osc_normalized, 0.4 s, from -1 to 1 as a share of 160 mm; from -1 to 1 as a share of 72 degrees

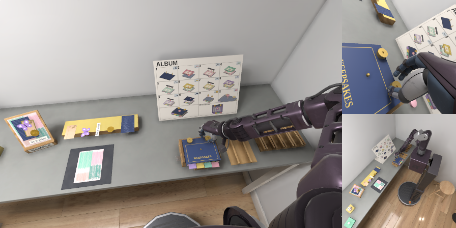R 415 -249 935, 0 0 -100, 88 48 0, 23, tips 17 24 103, 20 58 105, 5 59 105, -8 34 53, -18 33 49. Base. Camera 122 -18 1576, 57 -14 -81, -24 -97 0

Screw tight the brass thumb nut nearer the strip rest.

[-0.001, -0.002, 0.000, 0.000, 0.000, 0.000, 0.25, 0.017, 0.036, -0.001, -0.002, -0.012, 0.001, 0.000, 0.000, 0.000, 0.000, -0.003, 0.013, -0.002, -0.001, 0.007, 0.000, 0.000, 0.000]
